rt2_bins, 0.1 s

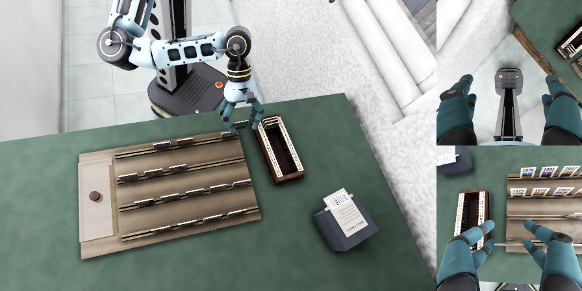R 482 -419 133, 44 -36 -82, -69 -73 -5, 46, tips 19 -31 131, 19 31 131, -19 32 131, -19 -32 132. L 494 -4 336, 0 0 -100, 0 -100 0, 112, tips 19 66 131, 19 -66 131, -19 -66 131, -19 66 131. Base. Camera 556 -771 759, -14 38 -92, 84 54 10

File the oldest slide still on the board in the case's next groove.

0 138 138 129 129 126 129 148 128 128 128 128 128 128 128 128 128 128 129 127 128 128 128 128 128 128 0 128 128 128 128 128 128 128 128 128 128 128 128 128 128 128
